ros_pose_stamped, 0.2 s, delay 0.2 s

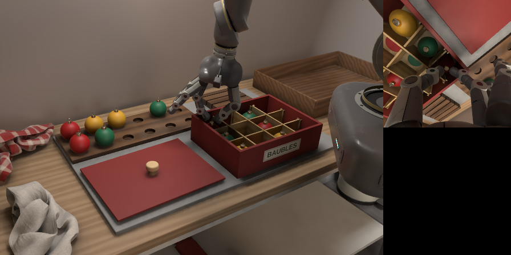R 425 -289 103, 11 0 -99, 99 -3 11, 11, tips 0 -19 176, 30 110 168, 0 16 178, -30 110 168. Base. Camera 308 712 628, 15 -86 -49, -98 -19 3
pose: {position: {x: 0.4245, y: -0.2886, z: 0.1034}, orientation: {x: 0.717, y: 0.695, z: 0.038, w: 0.038}}
gripper: {position: 0.0112}
thumb: {thumb_x: 0.0000, thumb_y: -0.0188, thumb_z: 0.1756}
index: {index_x: 0.0303, index_y: 0.1102, index_z: 0.1681}
middle: {middle_x: 0.0000, middle_y: 0.0157, middle_z: 0.1779}
ring: {ring_x: -0.0303, ring_y: 0.1101, ring_z: 0.1683}
base: {forward: 0.0000, left: 0.0000, turn_left: 0.000}

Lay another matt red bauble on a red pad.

pose: {position: {x: 0.4652, y: -0.2706, z: 0.1383}, orientation: {x: 0.780, y: 0.624, z: 0.036, w: 0.043}}
gripper: {position: 0.0120}
thumb: {thumb_x: 0.0000, thumb_y: -0.0188, thumb_z: 0.1766}
index: {index_x: 0.0303, index_y: 0.1241, index_z: 0.1578}
middle: {middle_x: 0.0000, middle_y: 0.0159, middle_z: 0.1778}
ring: {ring_x: -0.0303, ring_y: 0.1230, ring_z: 0.1585}
